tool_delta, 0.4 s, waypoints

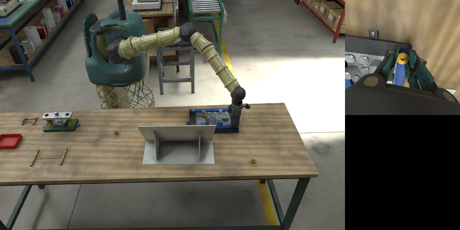R 331 1213 1343, 0 100 0, -16 0 -99, 25. Base. Camera 1276, -3 64 77, 100 5 0

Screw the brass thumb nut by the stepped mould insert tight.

R499500500500500505475 B500500500
